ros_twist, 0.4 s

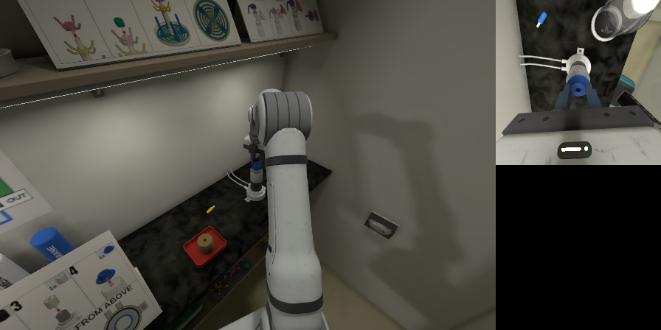R 631 -196 189, 0 0 -100, -83 -56 0, 27. Base. Camera 3 116 726, 73 -31 -61, -39 -92 0

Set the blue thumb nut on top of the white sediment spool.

twist: {linear: {x: 0.000, y: 0.000, z: -0.023}, angular: {x: 0.00, y: 0.00, z: 0.00}}
gripper: {position: 0.015}
cmd_vel: {linear: {x: 0.000, y: 0.000}, angular: {z: 0.000}}
